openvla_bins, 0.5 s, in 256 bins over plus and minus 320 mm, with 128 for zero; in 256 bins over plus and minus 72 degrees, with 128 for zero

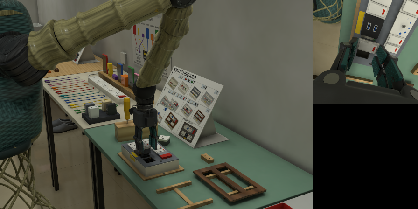R -40 157 1660, 3 94 33, 89 -17 42, 44. Base. Camera 789, -2 -95 -32

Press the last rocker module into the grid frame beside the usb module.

128 132 129 128 128 128 78 128 128 128
